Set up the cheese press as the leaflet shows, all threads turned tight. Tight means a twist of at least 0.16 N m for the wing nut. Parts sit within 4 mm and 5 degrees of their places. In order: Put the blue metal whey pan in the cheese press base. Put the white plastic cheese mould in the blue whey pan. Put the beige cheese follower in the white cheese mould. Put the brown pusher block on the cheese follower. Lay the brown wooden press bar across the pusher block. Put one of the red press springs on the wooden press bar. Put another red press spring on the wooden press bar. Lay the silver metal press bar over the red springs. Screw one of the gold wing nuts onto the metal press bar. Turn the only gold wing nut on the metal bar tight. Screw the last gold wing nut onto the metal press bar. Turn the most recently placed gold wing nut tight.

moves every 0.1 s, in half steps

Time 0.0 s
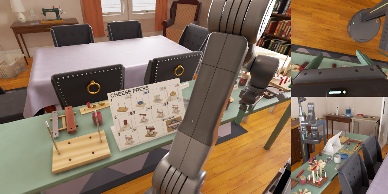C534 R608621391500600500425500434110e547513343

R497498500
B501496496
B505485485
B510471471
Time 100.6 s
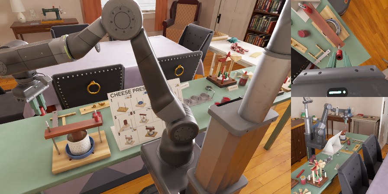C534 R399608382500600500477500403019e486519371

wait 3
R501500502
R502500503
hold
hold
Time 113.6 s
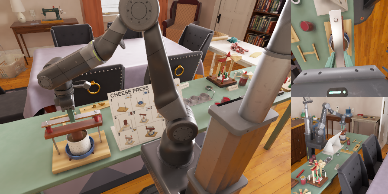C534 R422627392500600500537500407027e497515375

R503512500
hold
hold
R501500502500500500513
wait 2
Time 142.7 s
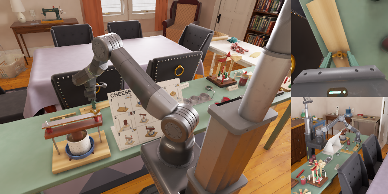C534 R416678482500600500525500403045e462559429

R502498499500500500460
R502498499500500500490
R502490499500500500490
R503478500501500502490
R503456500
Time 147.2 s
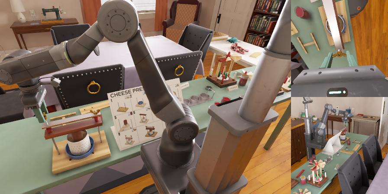C534 R399617382500600500524500403044e483521371

R503522500
R503516500
R503512500
R501510502
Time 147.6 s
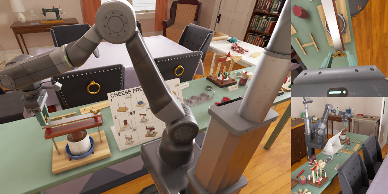C534 R399621382500600500524500403044e482522371

R501510502
R503510500
R503508500
R502504499
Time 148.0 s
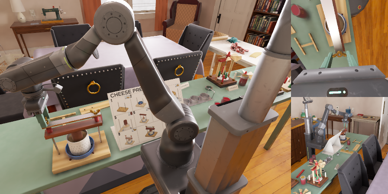C534 R399623382500600500524500403044e481522371

R503502500
hold
hold
R503502500500528500500
R503502500500560500500
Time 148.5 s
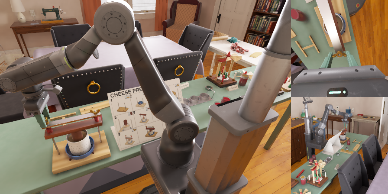C534 R399623382500600500511500401044e481522371

R503502500500584500500
R503502500500598500500
R503502500500606500500
R503502500500608500500
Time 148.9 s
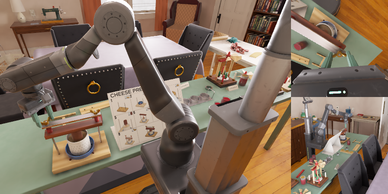C534 R399623382500600500443500418044e481522371

R503502500500608500500
R503502500500608500500
R503502500499608498500
R503502500499606498500
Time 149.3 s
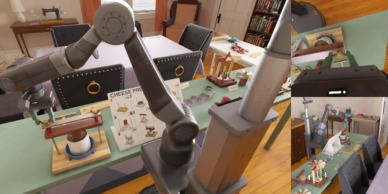C534 R399623382500600500402500483044e481522371

R503502500500594500500
R503502500500574500500
R503502500500544500500
hold
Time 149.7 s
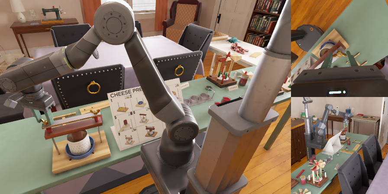C534 R399623382500600500404500527044e481522371

hold
hold
R503498500
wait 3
R503498500500500500511
hold
hold
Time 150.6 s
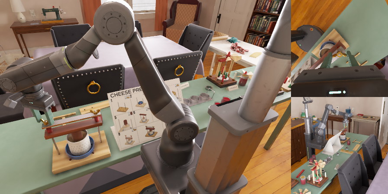C534 R399623382500600500404500527056e481522371

hold
R501500502500490500500
R501502502500468500500
R503502500500442500500
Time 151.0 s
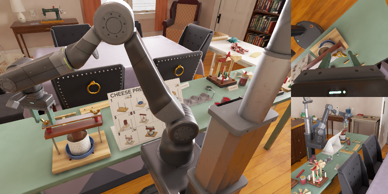C534 R399623382500600500401500511055e481522371

R503502500500420500500
R503500500500408500500
R503500500500404500500
R503498500500410500500
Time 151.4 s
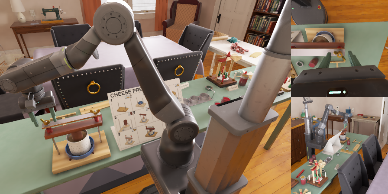C534 R399624382500600500415500447055e481522371

R503498500500422500500
R500500500500442500500
R500500500500470500500
hold
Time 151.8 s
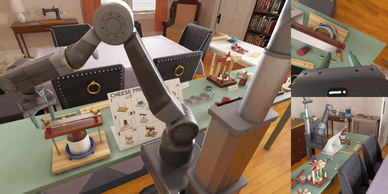C534 R399624382500600500439500421055e481523371

R503498500
hold
R505496504
R511486511
R509482521500498500500
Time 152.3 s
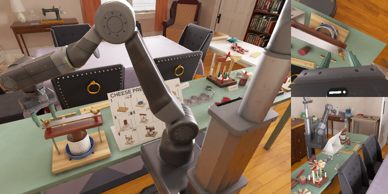C534 R400622383500600500438500421055e482522372

R495486532500494500500
R484494541500488500500
R487500548500478500500
R503500546500472500500
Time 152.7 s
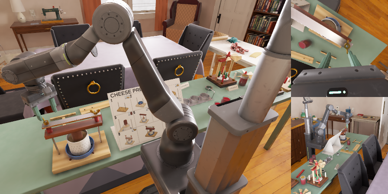C534 R397621392500600500449500414056e480523375

R526498533501468502500
R543498512501466502500
R548498490500466500500
R536500472500466500500
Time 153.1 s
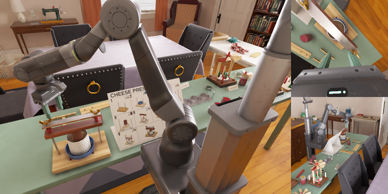C534 R405621394499600500471500404055e485520376

R518500461500466500500
R492498458500466500500
R465498464500466500500
R445500475500466500500
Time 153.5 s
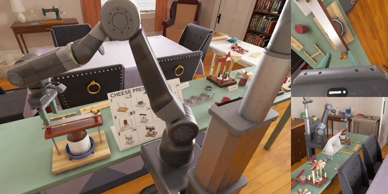C534 R401621386500600500496500400055e485520373

R435500492499466498500
R437500511500466500500
R456500529498466501500
R482498539498466501500
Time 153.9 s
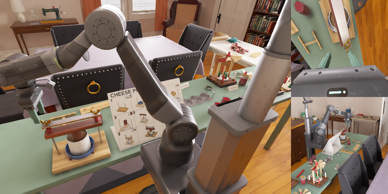C534 R390622389500600499522499402056e475526374

R510498543501468502500
R531498534501468502500
R545498518500466500500
R546500500500466500500
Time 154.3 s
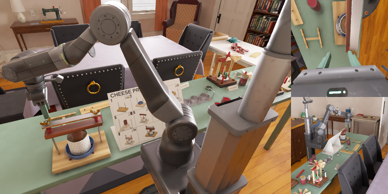C534 R396621394500600500545500411055e478524376

R536498477500466500500
R517498457500466500500
R494500444502466499500
R471500444500466500500
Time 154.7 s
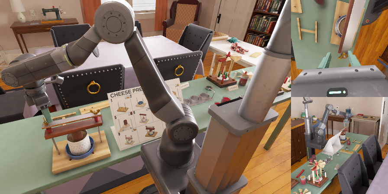C534 R398622386500600500566500425055e481522373

R453500453500466500500
R447498471500466500500
R452500497500466500500
R466500521498466501500
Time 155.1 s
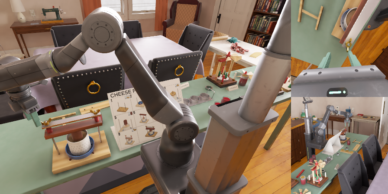C534 R387622381500600500583500445056e473527370

R486498541498468501500
R506498546498468501500
R525498539501466502500
R538498526501466502500
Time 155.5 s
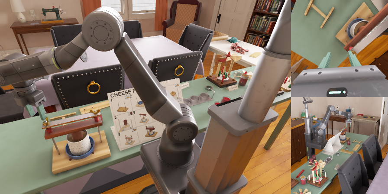C534 R389622389500600500594500467055e473528374

R546500500500466500500
R539500472500466500500
R529500449502466499500
R514498436502466499500
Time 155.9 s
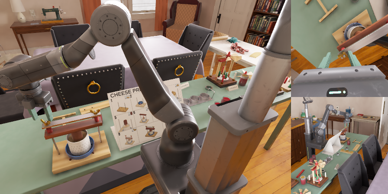C534 R396622383500600500600500491055e479524372

R494500434500466500500
R477500444500466500500
R465500469500466500500
R461498495498466501500
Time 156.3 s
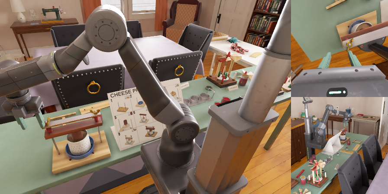C534 R390622374500600501598500517056e476526368

R466498524498468501500
R478498540500468500500
R497500545500466500500
R518500542500466500500
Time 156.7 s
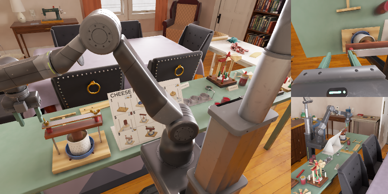C534 R387622381500600500591500541055e472528370

R538498523500466500500
R550498502500466500500
R551498484500468500500
R539500475500472500500
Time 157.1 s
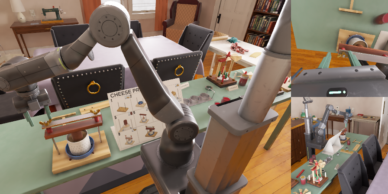C534 R395622381500600500579501562055e478524371

R519500482500480500500
R506502495500482500500
R509504508500478500500
R513508513500472500500
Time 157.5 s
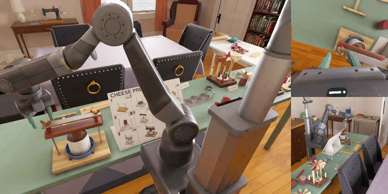C534 R398623381500600500567500574055e480523371

R511512511500468500500
R508512507500472500500
hold
R504500502500496500500
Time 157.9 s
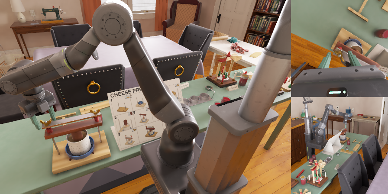C534 R399625382500600500555500584055e480523371

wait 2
R503500500500500500460
R503500500500500500460
R503498500500500500460
hold
R500498500
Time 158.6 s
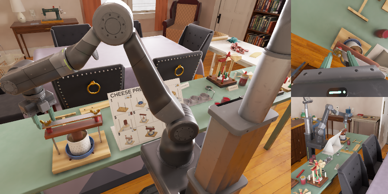C534 R399625382500600500555500584037e480523371

R500500500500500500463
hold
hold
hold
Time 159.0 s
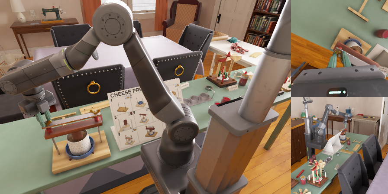C534 R399625382500600500555500584018e480523371

hold
R503500500500512500500
R503500500500540500500
R503500500500570500500
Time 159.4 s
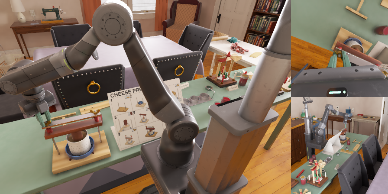C534 R399625382500600500565500576017e480523371

R503500500500594500500
R503500500500602500500
R503500500500594500500
R503500500500578500500
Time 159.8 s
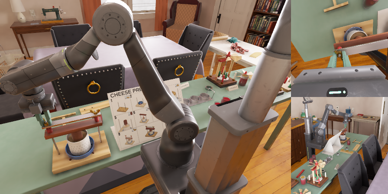C534 R399625382500600500599500517017e480523371

R503500500500560500500
R503500500500548500500
R503500500500540500500
R504500502500534500500
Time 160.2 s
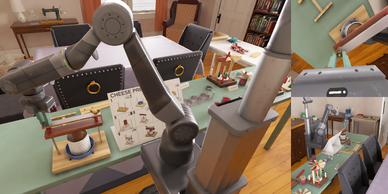C534 R399625382500600500598500479017e480523371

R504500502500528500500
R504500502500524500500
R503500500500518500500
R503500500500512500500
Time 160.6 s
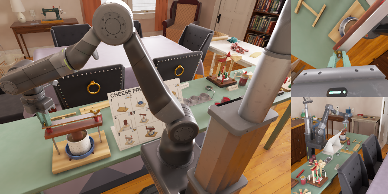C534 R399625382499600500593500464018e480523371

hold
R503500500500506500500
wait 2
R503500500500506500540
R503500500500506500540
R503500500500504500540
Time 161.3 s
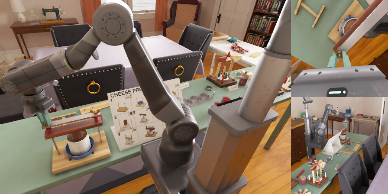C534 R399625382500600500593500462018e480523371

R503500500500504500540
R503500500500506500540
R501498502500504500521
hold
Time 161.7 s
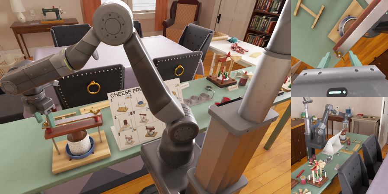C534 R399625382500600500592500461059e480523371

hold
R503494500
R503482500
R504464499
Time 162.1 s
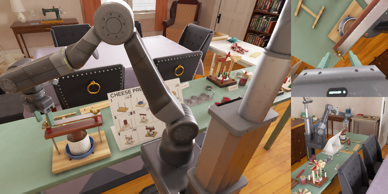C534 R399623382500600500592500460059e481522371

R509444498
R523428497
R548416493
R575414489
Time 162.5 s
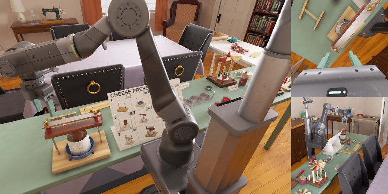C534 R406607381499600500592500460059e490517371

R591420487
R593434486
R581450487
R564466491
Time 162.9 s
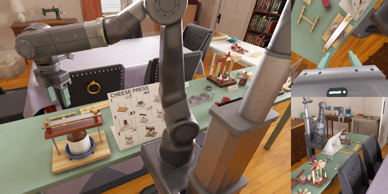C534 R424594378499600500592501460059e511510372

R544488494
R526502498
R513504500
hold
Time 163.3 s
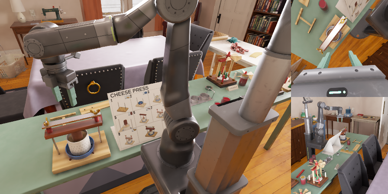C534 R429594377500600500592500460059e518509373

hold
hold
hold
hold
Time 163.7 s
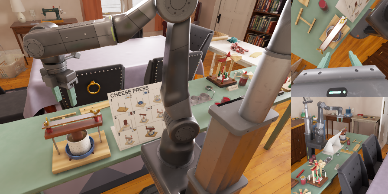C534 R429594377500600500592500460059e517509373

hold
hold
hold
hold
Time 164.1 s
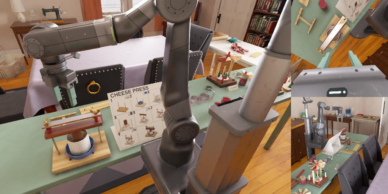C534 R429594377500600500592500460059e517509373

done
